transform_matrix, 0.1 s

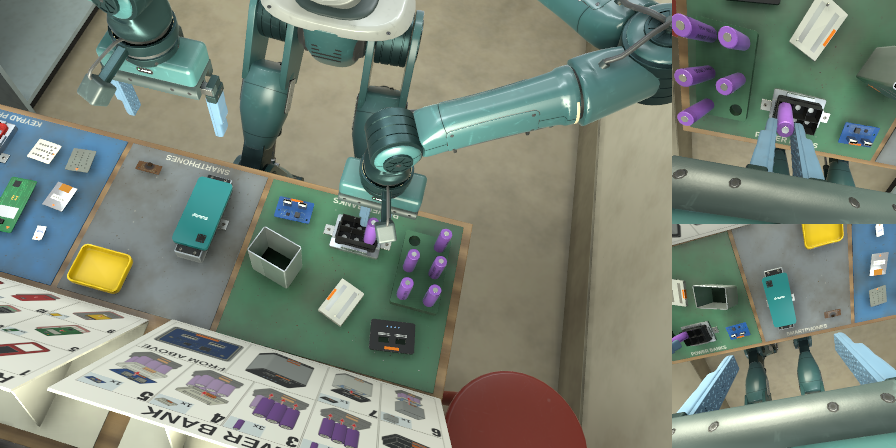R 406 -94 252, 0 0 -100, 0 -100 0, 110. L 398 183 87, 0 -1 -100, -1 -100 1, 17. Base. Camera 774 196 815, -44 -8 -90, -26 97 4
right matrix: 1.000 0.000 0.000 0.406 0.000 -1.000 0.000 -0.094 0.000 0.000 -1.000 0.252; gripper: 0.110
left matrix: 1.000 -0.007 0.003 0.398 -0.007 -1.000 -0.007 0.183 0.003 0.007 -1.000 0.087; gripper: 0.017
base: 0.000 0.000 0.000

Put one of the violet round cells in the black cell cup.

left matrix: 1.000 -0.007 0.003 0.398 -0.007 -1.000 -0.007 0.183 0.003 0.007 -1.000 0.081; gripper: 0.009
